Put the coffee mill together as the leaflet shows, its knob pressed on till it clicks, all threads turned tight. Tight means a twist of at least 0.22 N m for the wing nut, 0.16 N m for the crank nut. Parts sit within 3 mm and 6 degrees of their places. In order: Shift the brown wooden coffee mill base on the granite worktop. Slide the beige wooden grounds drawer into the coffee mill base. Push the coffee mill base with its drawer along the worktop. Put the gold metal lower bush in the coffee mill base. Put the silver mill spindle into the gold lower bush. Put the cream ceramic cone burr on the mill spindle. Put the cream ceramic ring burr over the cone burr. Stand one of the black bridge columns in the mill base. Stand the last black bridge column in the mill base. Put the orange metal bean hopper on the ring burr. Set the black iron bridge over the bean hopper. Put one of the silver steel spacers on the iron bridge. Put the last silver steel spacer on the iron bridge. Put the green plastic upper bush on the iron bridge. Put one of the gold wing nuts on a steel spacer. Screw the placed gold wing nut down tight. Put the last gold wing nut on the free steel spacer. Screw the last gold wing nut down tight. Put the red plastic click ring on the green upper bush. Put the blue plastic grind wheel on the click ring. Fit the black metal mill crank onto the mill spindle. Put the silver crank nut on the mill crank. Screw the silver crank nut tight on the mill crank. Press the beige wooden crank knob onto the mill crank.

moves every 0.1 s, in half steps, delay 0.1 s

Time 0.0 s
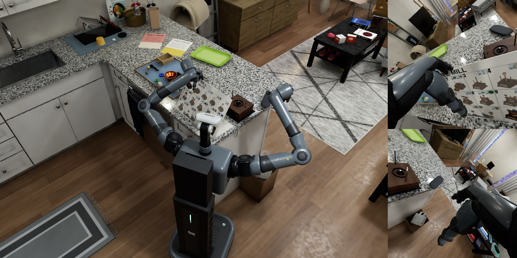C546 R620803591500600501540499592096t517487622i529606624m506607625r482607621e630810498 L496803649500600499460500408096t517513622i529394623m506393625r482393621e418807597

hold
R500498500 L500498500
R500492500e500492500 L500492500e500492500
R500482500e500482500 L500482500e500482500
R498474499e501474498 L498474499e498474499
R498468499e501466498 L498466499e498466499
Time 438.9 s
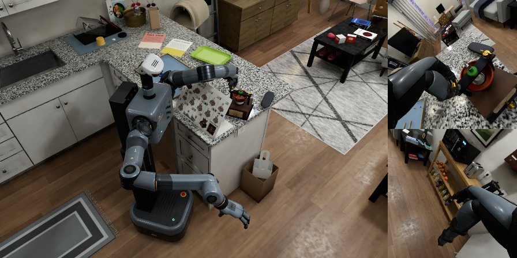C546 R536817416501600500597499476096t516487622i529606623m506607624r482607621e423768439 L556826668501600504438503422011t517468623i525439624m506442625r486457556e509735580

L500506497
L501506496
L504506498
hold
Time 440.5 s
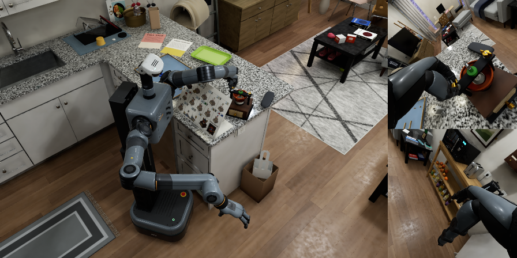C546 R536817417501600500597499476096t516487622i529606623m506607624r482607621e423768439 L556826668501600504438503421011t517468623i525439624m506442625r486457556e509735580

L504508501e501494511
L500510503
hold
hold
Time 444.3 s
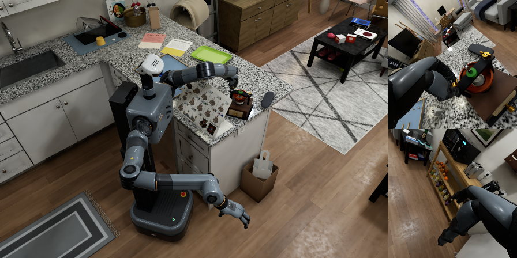C546 R536817417501600500597499476096t516487622i529606623m506607624r482607621e423768439 L557826668503600505438505421011t517468623i525439625m506442625r486457556e508732582

L498500506
L495502506
L493502502
L491502498
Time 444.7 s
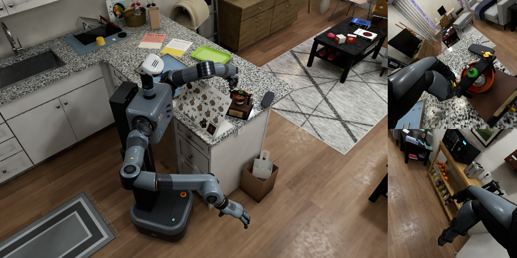C546 R536817416501600500597499476096t516487622i529606623m506607624r482607621e423768439 L557826669503600504438505421011t518468623i525439625m506442625r486457556e508732583

L493502497
L498502496t499491498m500505498
L502502494
L507502495
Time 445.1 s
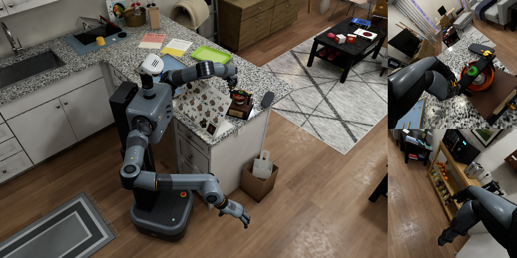C546 R536817417501600500597499476096t516487622i529606623m506607624r482607621e423768439 L556826668503600505439506421011t517467623i525440624m506440626r486457556e507731583

L510502498
L510502500
L505504504t503490497m500506497
L500504503
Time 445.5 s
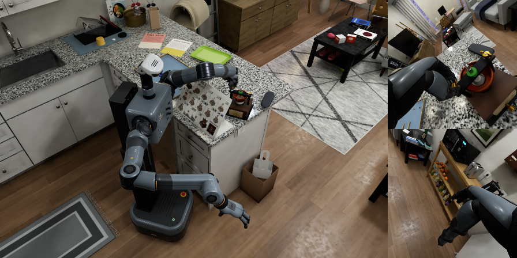C546 R536817417501600500597499476096t516487622i529606623m506607624r482607621e423768439 L557826668503600505439505421011t515468623i525441624m506440626r486457556e508733582

L499504502
hold
hold
L502502501497500500500
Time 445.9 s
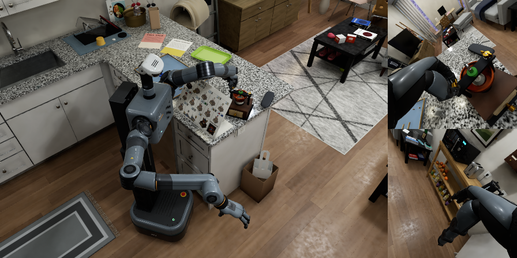C546 R536817417501600500597499476096t516487622i529606623m506607624r482607621e423768439 L557827668503600505438506421011t517468623i525441624m506441625r486457556e508732583

L502500501
L503500503
hold
L500502503t501494499i500503499m500504499e500492510
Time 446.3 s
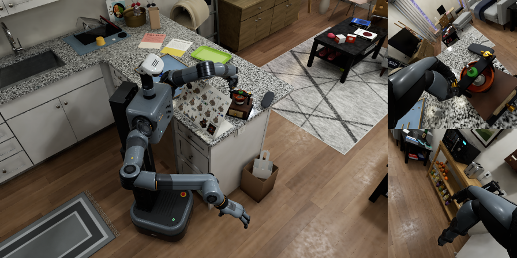C546 R536817417501600500597499476096t516487622i529606623m506607624r482607621e423768439 L557826669503600504438504421011t517468623i525441624m506441625r486457556e508732583

hold
L496502502t501493498m500504498
L496502499t501492498i500505499
L497502497t500491497i500505498m500505497
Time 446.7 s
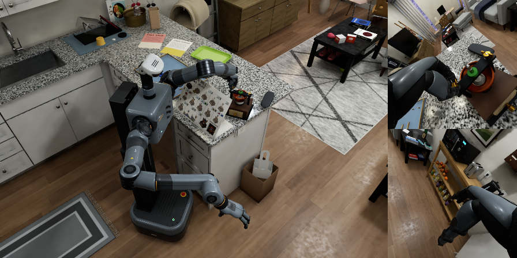C546 R536817417501600500597499476096t516487622i529606623m506607624r482607621e423768439 L556827669503600503438505421011t518468623i525440624m506441625r486457556e508731584

L498502496i500506498
L499502494
L504502495m500507497
L507502498
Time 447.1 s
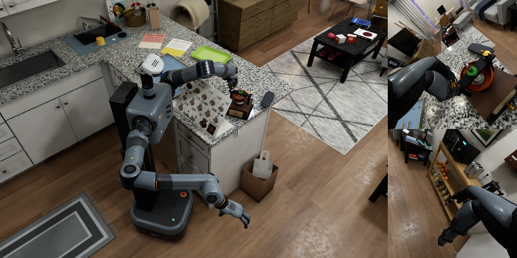C546 R536817417501600500597499476096t516487622i529606623m506607624r482607621e423768439 L556827668503600504439505421011t517467623i525440624m506440625r486457556e508731584

L507502501
L507502503
L505502507
L501502506t502490498
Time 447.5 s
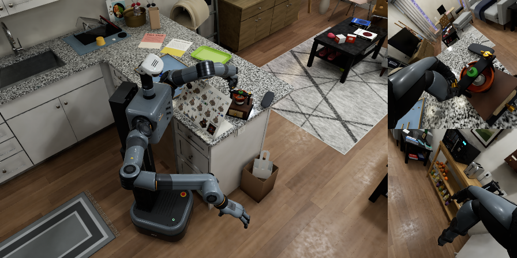C546 R536817417501600500597499476096t516487622i529606623m506607624r482607621e423768439 L557827669503600504439504421011t516468623i525441624m506441625r486457556e508732583

L496502505e502502501
L493502502e502508494
L493502499e500508490
L494502495e499506492
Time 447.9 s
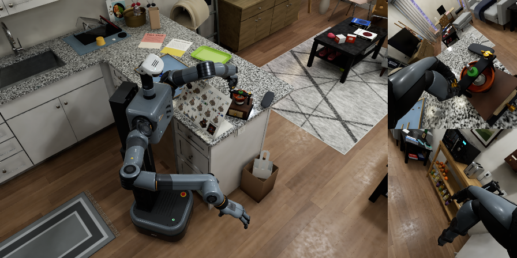C546 R536817416501600500597499476096t516487622i529606623m506607624r482607621e423768439 L556827669503600504438505421011t517468623i525441624m506441625r486457556e508732583

L498502493e498506490
L503502493e499508492
L508502493e502508494
L510502498e504508498
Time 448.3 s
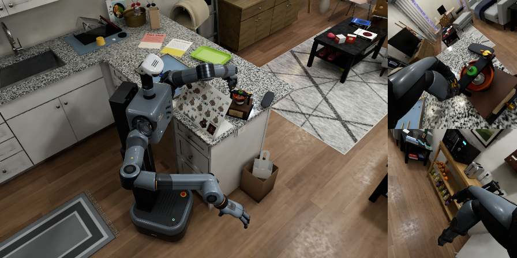C546 R536817417501600500597499476096t516487622i529606623m506607624r482607621e423768439 L556827668503600504439505421011t517468623i525441624m506440625r486457556e508733581

L512504502
L506504502
L500504503
hold
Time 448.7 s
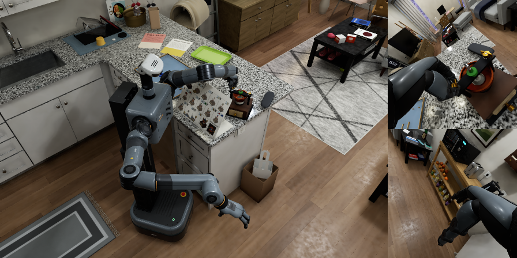C546 R536817417501600500597499476096t516487622i529606623m506607624r482607621e423768439 L557827668503600504438505421011t517468624i525441624m506441625r486457556e509734581

hold
hold
L502504501e496478520
Le492462535
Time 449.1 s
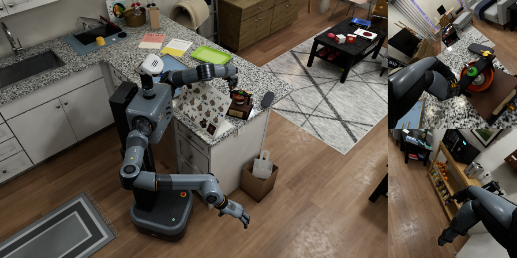C546 R536817416501600500597499476096t516487622i529606623m506607624r482607621e423768439 L557827668503600504438505421011t517468624i525441624m506441625r486457556e509734581

Le490462538
L502502501e489470530
L502490501e488480511
L503476500e488490493
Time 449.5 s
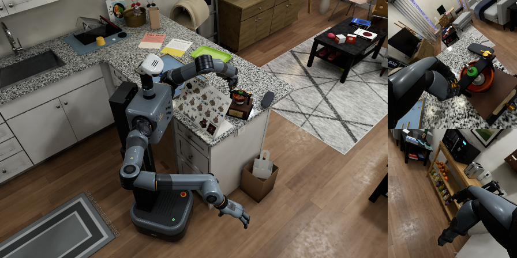C546 R536817417501600500597499476096t516487622i529606623m506607624r482607621e423768439 L556827668503600503438504421011t517468624i525441624m506441625r486457556e506726588

L501466498e487496482
L498462499
L499464502e486494486
L499468502e484488495
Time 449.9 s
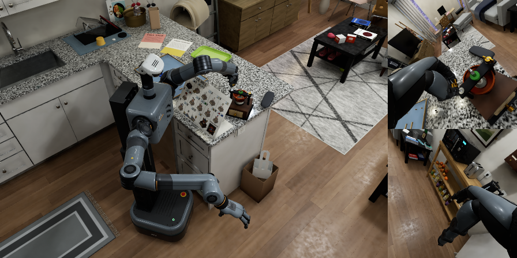C546 R536817417501600500597499476096t516487622i529606623m506607624r482607621e423768439 L557819668503600503438504421011t517468624i525441624m506441625r486457556e504725585

L500480503e490490497
hold
hold
hold
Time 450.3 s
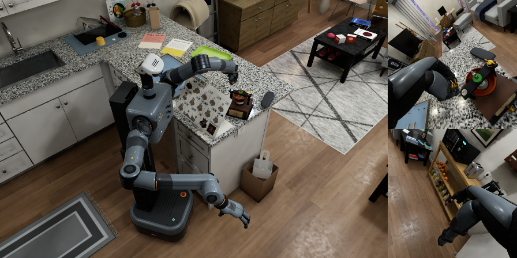C546 R536817417501600500597499476096t516487622i529606623m506607624r482607621e423768439 L557816669503600503438504421011t517468624i525441624m506441625r486457556e502723584

hold
R500492500 L498494499
R500482500e500482500 L498482499e500482500
R499470502e500466500 L500470500e500466503
R499460502e500458500 L500460500e500460503
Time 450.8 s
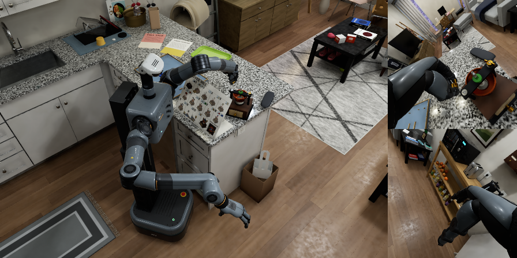C546 R536815417501600500597499476096t516487622i529606623m506607624r482607621e423766439 L557814668503600503438504421011t517468624i525441624m506441625r486457556e501722584

R499452502e500458500 L499452502e498460496
R498446499e500456500 L499446502e497458495
R498454499e500458500 L500454500i500503499e498458499
R500460500e500460500 L500460500e500460500
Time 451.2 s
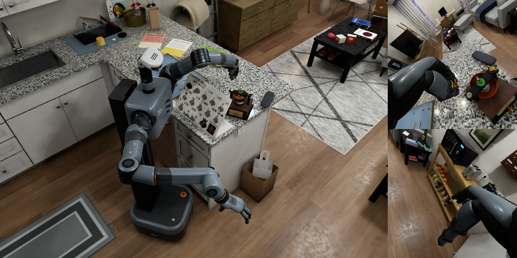C546 R536804417501600500597499476096t516487622i529606623m506607624r482607621e423757439 L557804668503600503438504421011t517468624i525441624m506441625r486457556e501713584

R500462500e500460500 L500460500e500462500
R500462500e500460500 L500462500e500462500
R500460500e500462500 L500462500e500462500
R499462502e500462500 L500462500e502462501
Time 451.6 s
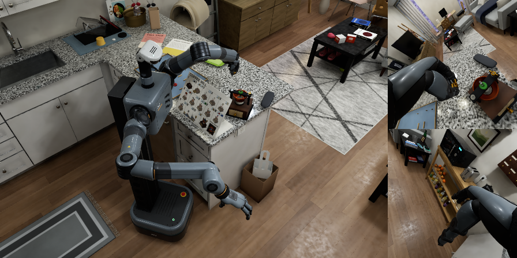C546 R536796417501600500597499476096t516487622i529606623m506607624r482607621e423748439 L557795668503600503438504421011t517468624i525441624m506441625r486457556e501704584

R499464502e500462500 L500462500e502460501
R500460500e500460500 L500460500e500460500
R500460500e500460500 L500460500e500460500
R500460500e500460500 L500460500e500460500
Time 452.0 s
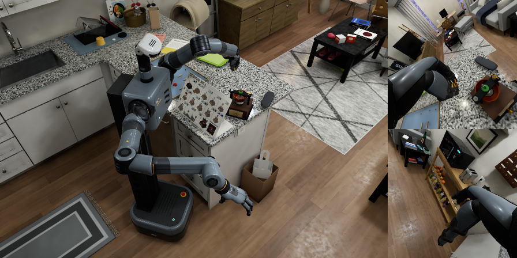C546 R536787417501600500597499476096t516487622i529606623m506607624r482607621e423739439 L557786668503600503438504421011t517468624i525441624m506441625r486457556e501695584

R500460500e500460500 L499460502e502460501
R500460500e500460500 L499460502e502458501
R500464500e500458500 L500464500e502458504
R500474500e500464500 L500474500e503462505
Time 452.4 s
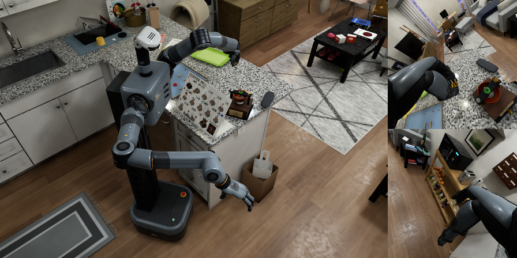C546 R536778417501600500597499476096t516487622i529606623m506607624r482607621e423730439 L557777668503600503438504421011t517468624i525441624m506441625r486457556e501686584

R500486500e500480500 L500486500e503478505
hold
hold
hold
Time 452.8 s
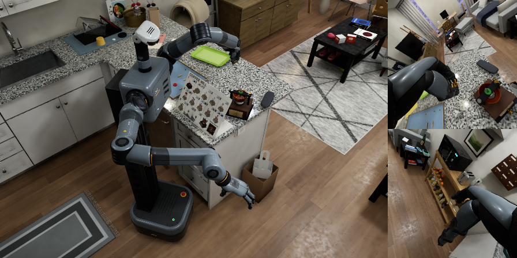C546 R536774417501600500597499476096t516487622i529606623m506607624r482607621e423725439 L557774668503600503438504421011t517468624i525441624m506441625r486457556e502681585

hold
hold
L499500502
L496504502500498500500
L492510507500496500500
